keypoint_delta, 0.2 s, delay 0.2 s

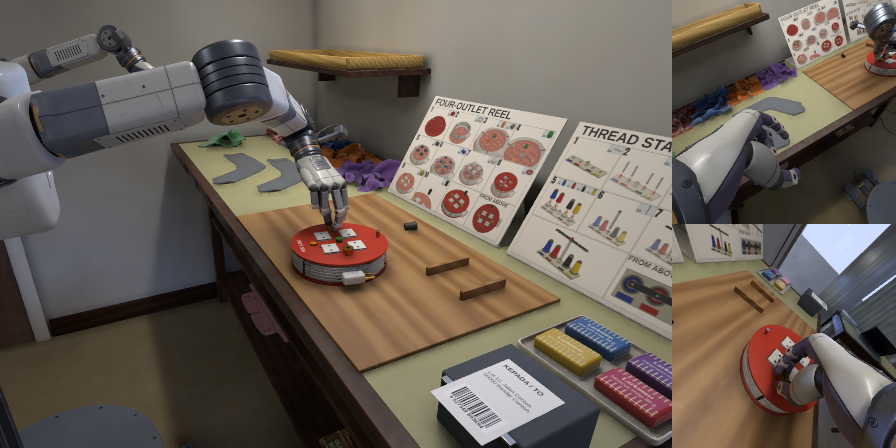R -5 355 848, 8 99 -12, 51 -14 -85, 9, tips 11 35 123, 23 53 124, 7 64 126, -9 40 59, -21 39 54. L -480 195 1264, 10 93 -36, -95 -2 -32, 27, tips 15 -14 124, 21 -77 125, 6 -34 76, -9 -32 67, -20 -34 61. Base. Camera 1225, 0 39 92, 100 0 0

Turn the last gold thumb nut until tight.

R502500501502498491483501502t508524491i497490496m499481492r499501497l500501498 L499500499505500502497499499t500500500i500500500m500500500r500500500l501500501 B500500500
